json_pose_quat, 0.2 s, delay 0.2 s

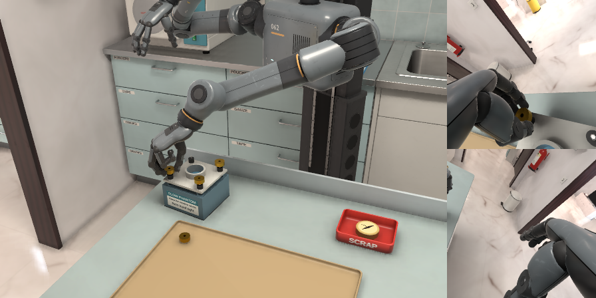R 477 -225 1187, 1 0 -100, 100 0 1, 96, tips 17 -13 122, 29 106 123, 6 107 125, -18 107 121. L 662 100 977, -1 0 -100, -90 44 1, 18, tips 18 -30 123, 25 -65 124, 6 -65 124, -14 -43 56. Base. Camera 1141 962 1570, -53 -70 -49, -78 62 -3
{"right": {"position": [0.477, -0.225, 1.187], "rotation": [0.003, 0.707, 0.707, 0.002], "gripper": 0.096, "thumb": [0.017, -0.013, 0.122], "index": [0.029, 0.106, 0.123], "middle": [0.006, 0.107, 0.125], "ring": [-0.018, 0.107, 0.121]}, "left": {"position": [0.662, 0.100, 0.977], "rotation": [0.003, 0.529, -0.849, -0.004], "gripper": 0.018, "thumb": [0.018, -0.030, 0.123], "index": [0.025, -0.065, 0.124], "middle": [0.006, -0.065, 0.124], "ring": [-0.014, -0.043, 0.056]}, "base": [0.000, 0.000, 0.000]}

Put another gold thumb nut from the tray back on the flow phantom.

{"left": {"position": [0.663, 0.100, 0.977], "rotation": [0.002, 0.280, -0.960, 0.000], "gripper": 0.003, "thumb": [0.018, -0.043, 0.120], "index": [0.024, -0.059, 0.123], "middle": [0.006, -0.060, 0.122], "ring": [-0.013, -0.043, 0.056]}}
